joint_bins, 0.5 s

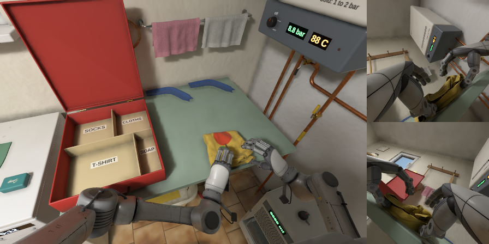R joints -20 24 21 106 129 -51 -92, 468 -360 49, 74 51 -44, 36 24 90, 57, tips 13 14 134, 24 87 136, 6 87 135, -11 88 131. L joints 42 2 -102 76 -68 -75 119, 452 -259 49, 76 -48 -44, -37 24 -90, 58, tips 13 -14 133, 25 -87 135, 7 -88 135, -11 -88 132. Torso joints 798. Base. Head -12 46. Camera 132 -19 648, 68 -14 -72, -20 -98 0

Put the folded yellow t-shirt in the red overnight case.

123 181 87 155 90 194 206 141 128 128 128 128 128 128 128 128 128 128 128 128 125 137 144 155 172 148 125 143 128 128 129 128 128 128 128 128 128 128 128 128 128 128 128 128 128 128
